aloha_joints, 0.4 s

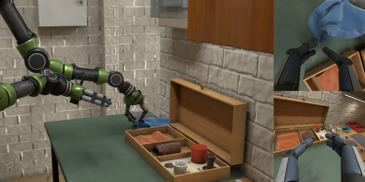R joints -46 -24 115 -50 -41 145, 452 -103 241, 83 -48 -29, -40 -87 29, 32, tips 0 -25 145, 12 24 147, -12 24 147. L joints -7 19 61 7 -31 149, 680 169 69, 24 20 -95, 87 -48 11, 16, tips 0 17 146, 12 -16 147, -12 -16 147. Torso joints 772. Base. Camera 93 -1365 586, 35 91 -23, 93 -36 0
[-0.129, 0.330, 1.065, 0.119, -0.541, 2.593, 0.13, 0.000, 0.017, 0.146, 0.012, -0.016, 0.147, -0.012, -0.016, 0.147, -0.806, -0.418, 2.013, -0.876, -0.723, 2.532, 0.26, 0.000, -0.025, 0.145, 0.012, 0.024, 0.147, -0.012, 0.024, 0.147, 0.772, 0.000, 0.000, 0.000]

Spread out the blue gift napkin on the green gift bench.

[-0.116, 0.381, 0.902, 0.170, -0.431, 2.532, 0.13, 0.000, 0.018, 0.146, 0.012, -0.016, 0.147, -0.012, -0.016, 0.146, -0.806, -0.418, 2.013, -0.876, -0.723, 2.532, 0.26, 0.000, -0.026, 0.145, 0.012, 0.024, 0.147, -0.012, 0.024, 0.147, 0.772, 0.000, 0.000, 0.000]
